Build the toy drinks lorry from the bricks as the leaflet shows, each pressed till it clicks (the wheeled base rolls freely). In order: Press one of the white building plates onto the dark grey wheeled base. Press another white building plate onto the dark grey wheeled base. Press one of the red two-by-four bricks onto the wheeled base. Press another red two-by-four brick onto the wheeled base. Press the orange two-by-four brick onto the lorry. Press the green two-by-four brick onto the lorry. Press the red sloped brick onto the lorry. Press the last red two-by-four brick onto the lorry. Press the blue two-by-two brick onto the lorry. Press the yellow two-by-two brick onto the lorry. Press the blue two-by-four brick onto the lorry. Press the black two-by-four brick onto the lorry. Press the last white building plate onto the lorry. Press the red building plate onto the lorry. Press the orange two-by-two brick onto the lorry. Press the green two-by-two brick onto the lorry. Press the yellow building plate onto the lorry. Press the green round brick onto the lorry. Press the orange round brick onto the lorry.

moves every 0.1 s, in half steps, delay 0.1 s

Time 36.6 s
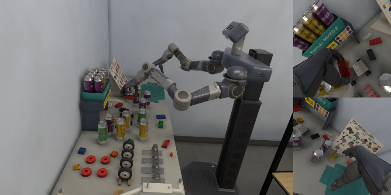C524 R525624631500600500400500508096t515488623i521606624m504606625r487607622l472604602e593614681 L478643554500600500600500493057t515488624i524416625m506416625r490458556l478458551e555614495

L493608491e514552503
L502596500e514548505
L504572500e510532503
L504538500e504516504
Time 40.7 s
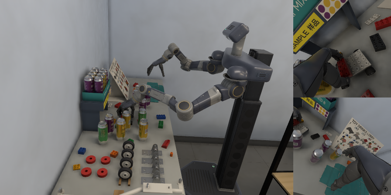C524 R525623631500600500400500508096t515488623i521606624m504606625r487607622l472604602e593614681 L476673551499600499600501496057t516487624i524415625m506415625r490457556l478458551e560628495

L510530495497500494500
hold
hold
L506518497500500498500
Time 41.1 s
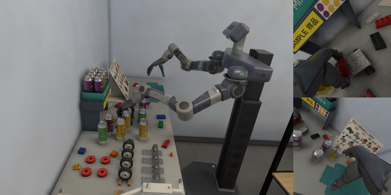C524 R525624631500600500400500508096t515488623i521606624m504606625r487607622l472604602e593614681 L476673551500600499600500496057t516487624i524415625m506415625r490457556l478458551e560627496

L504506500
L504504500500500498500
hold
hold
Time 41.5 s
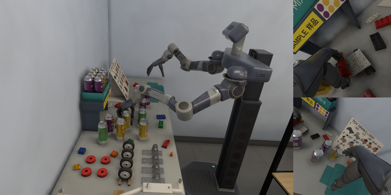C524 R525624631500600500400500508096t515488623i521606624m504606625r487607622l472604602e593614681 L476673551500600499600500496057t516487624i524415625m506415625r490457556l478458551e560628496

hold
hold
L504508498t501470494i499516499m500516497
Lt500490499i500505500m500505499
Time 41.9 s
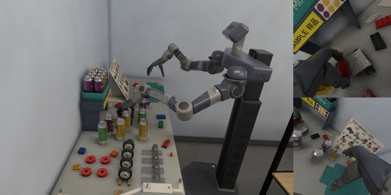C524 R525624631500600500400500508096t515488623i521606624m504606625r487607622l472604602e593614681 L476673551500600499600500496057t516487624i524415625m506415625r490457556l478458551e560628496

L504504500t500501500i500499500m500499500
L502500500t500502500i500498500m500498500
L502498500t500503500i500497500m500497500
L502490500t500504500i500496500m500496500
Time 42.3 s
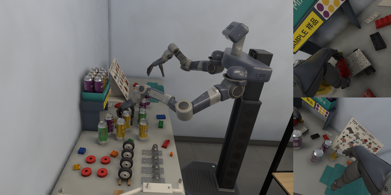C524 R525624631500600500400500508096t515488623i521606624m504606625r487607622l472604602e593614681 L476673551500600498600499496063t516490624i524412625m506413625r490457556l478458551e560627496

L502468500t500511499i500492500m500492500r500501502l500502504
L502450500t499508500i500495500m500495500r500502506l500501503e490474497
L504462500t499504500i500499500m500499500r500501504l501502506
Li500503500m500503500r500501503l501501504
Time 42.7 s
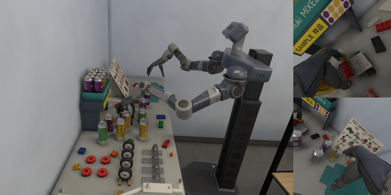C524 R525624631500600500400500508096t515488623i521606624m504606625r487607622l472604602e593614681 L476666551500600499600500496078t515499624i524406625m507407625r490459560l478460554e558624495

Lr500500502l500500503
L500500498l500500502
Lr500500502
Lr500500502l501501502
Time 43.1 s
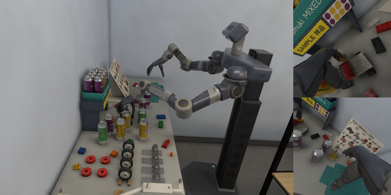C524 R525624631500600500400500508096t515488623i521606624m504606625r487607622l472604602e593614681 L476666551500600499600500496074t515498624i524409625m506409625r490459563l478461558e558624495

Rr500499500 Lr500500502l501500501
Ri501500500m501500500r500480501l501492504 Lr500500502l501500501
Ri502500500m502500500r501448487l503463506
Rr502436457l507439486 Lt500499500
Ri502500500r502456447l507444457 Lr500501501
